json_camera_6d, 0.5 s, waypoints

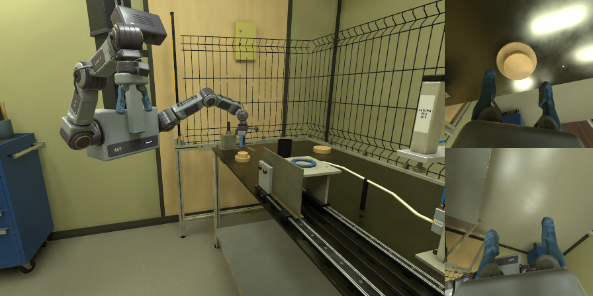R -238 -108 646, 1 97 25, -58 21 -79, 72. L 124 -21 1462, 1 97 24, -26 24 -94, 72. Base. Camera 1294, -1 -97 -25
{"right": {"position": [-0.238, -0.108, 0.646], "rotation": [0.816, 0.133, -0.563, -0.578, 0.209, -0.789], "gripper": 0.072}, "left": {"position": [0.124, -0.021, 1.462], "rotation": [0.965, 0.056, -0.258, -0.264, 0.235, -0.935], "gripper": 0.072}, "base": [0.000, 0.000, 0.000]}

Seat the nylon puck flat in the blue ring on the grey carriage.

{"right": {"position": [-0.238, -0.108, 0.646], "rotation": [0.816, 0.133, -0.563, -0.578, 0.209, -0.789], "gripper": 0.072}, "left": {"position": [0.128, 0.031, 1.475], "rotation": [0.964, 0.052, -0.261, -0.266, 0.236, -0.935], "gripper": 0.072}, "base": [0.000, 0.000, 0.000]}
